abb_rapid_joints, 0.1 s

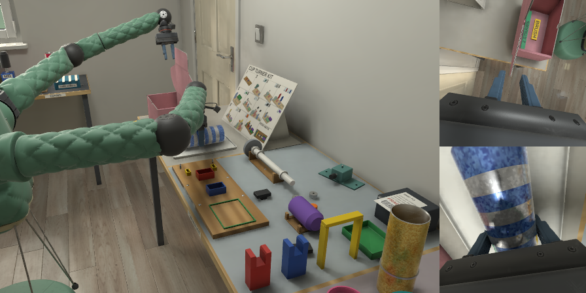R joints 96 17 -94 86 -85 88 -113, 822 88 27, 0 0 -100, 2 -100 0, 73. L joints 112 58 -94 60 118 -106 -81, 851 631 281, 0 -41 -91, -100 0 0, 30. Torso joints 459. Base. Camera 398 -1324 643, 32 86 -40, 94 -35 -2
T_ROB_R: MoveAbsJ [95.6,17.2,-93.9,86.1,-84.9,87.8,-112.7], vmax, fine, tool0;
T_ROB_R: g_MoveTo 72.6;
T_ROB_L: MoveAbsJ [111.9,58.4,-94.2,59.6,117.6,-105.7,-81.4], vmax, fine, tool0;
T_ROB_L: g_MoveTo 29.7;
Set_torso [459.1];
Set_base [0.0,0.0,0.0];

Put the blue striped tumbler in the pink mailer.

T_ROB_R: MoveAbsJ [95.6,17.2,-93.9,86.1,-84.9,87.9,-112.7], vmax, fine, tool0;
T_ROB_R: g_MoveTo 32.6;
Set_base [0.0,0.1,0.0];
